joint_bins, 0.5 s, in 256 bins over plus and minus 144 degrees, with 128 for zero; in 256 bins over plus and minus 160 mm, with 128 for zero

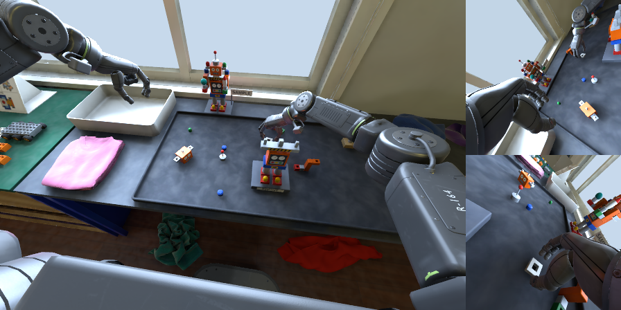R joints 80 18 -99 47 124 -51 -61, 640 -68 34, 0 0 -100, 26 96 0, 40, tips 12 13 104, 19 65 106, 5 65 105, -8 34 55, -18 33 50. L joints 116 76 -100 107 100 -66 1, 499 321 281, 0 0 -100, -87 50 0, 30, tips 13 -18 104, 20 -60 105, 5 -61 105, -9 -34 55, -18 -33 49. Torso joints 609. Base. Camera 128 12 552, 61 8 -79, 14 -99 0

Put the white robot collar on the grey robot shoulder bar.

127 127 129 126 128 128 127 59 128 135 128 128 121 128 128 122 128 128 128 128 128 128 128 128 128 128 128 128 128 128 96 128 128 128 128 128 128 128 128 128 128 128 128 128 128 128 128 128 128 128
